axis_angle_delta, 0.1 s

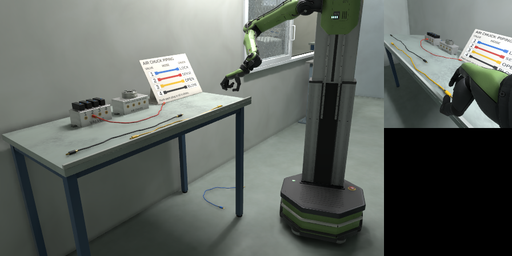R 325 -530 958, 37 -7 -93, 7 -99 10, 15, tips 18 26 106, 17 68 107, 6 43 74, -10 40 66. Base. Camera 2001 -50 1343, -87 -37 -32, -38 92 -4

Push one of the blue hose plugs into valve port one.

position: -0.1 0.0 -0.1; rotation: 0.99 0.07 -0.14 0.1; gripper: 1.4; thumb: 0.0 0.0 0.0; index: 0.0 0.0 0.0; middle: 0.0 0.0 0.0; ring: 0.0 0.0 0.0
base: -0.6 0.0 0.4
